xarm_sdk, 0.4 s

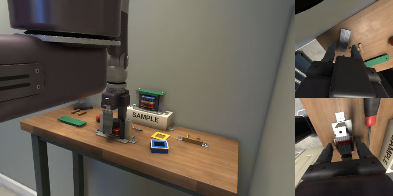R 392 -45 44, 0 0 -100, 100 0 0, 72. L 546 249 50, 11 -7 -99, -61 -79 -2, 50. Base. Camera -141 -394 323, 88 39 -27, 42 -90 7
right.set_servo_cartesian([391.8, -44.9, 43.8, 179.9, 0.1, 89.9])
right.set_gripper_position(653)
left.set_servo_cartesian([546.3, 248.5, 49.7, -178.9, -7.5, -38.1])
left.set_gripper_position(452)
base.move(0.0, 0.0, 0.0)

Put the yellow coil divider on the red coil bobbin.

right.set_servo_cartesian([403.9, -63.6, 91.5, 179.9, 0.1, 105.0])
left.set_servo_cartesian([546.1, 248.5, 49.8, -178.9, -7.5, -38.1])
base.move(-0.2, 0.0, 0.0)
